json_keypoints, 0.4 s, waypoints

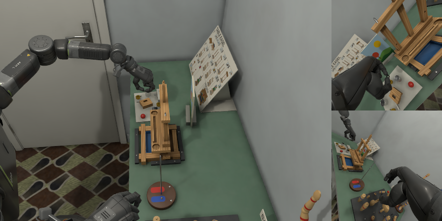R 372 -313 310, 38 18 -91, 82 38 42, 46, tips 15 16 124, 24 77 125, 6 77 125, -10 40 66, -21 39 59. L 645 283 168, 5 4 -100, -83 56 -2, 0, tips 18 -35 106, 19 -56 108, 7 -44 67, -10 -42 60, -22 -40 54. Base. Camera 337 -659 1021, 28 65 -71, 91 -40 0
{"right": {"points": [326.0, -334.2, 419.2, 344.9, -325.7, 296.5, 399.2, -300.3, 324.4], "thumb": [14.6, 16.2, 124.4], "index": [23.8, 77.2, 125.3], "middle": [6.5, 77.4, 125.3], "ring": [-9.6, 40.5, 66.1], "little": [-21.4, 39.3, 59.4]}, "left": {"points": [639.6, 278.8, 288.0, 637.1, 288.7, 168.1, 653.8, 277.5, 168.5], "thumb": [17.7, -34.8, 106.1], "index": [18.6, -56.1, 107.7], "middle": [6.7, -43.8, 67.4], "ring": [-9.9, -41.7, 59.6], "little": [-21.7, -40.2, 54.1]}, "base": [0.0, 0.0, 0.000]}

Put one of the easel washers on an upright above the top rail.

{"right": {"points": [325.8, -334.1, 419.4, 344.9, -325.7, 296.7, 398.9, -300.4, 324.5], "thumb": [14.7, 16.1, 124.4], "index": [23.8, 77.4, 125.3], "middle": [6.4, 77.4, 125.3], "little": [-21.2, 39.4, 59.4]}, "left": {"points": [652.9, 230.7, 397.1, 654.0, 242.6, 277.3, 670.6, 231.6, 278.0], "thumb": [17.9, -37.3, 105.0], "index": [19.6, -54.1, 106.7], "middle": [6.7, -43.8, 67.6], "ring": [-10.0, -41.9, 59.6], "little": [-20.7, -39.8, 53.4]}}
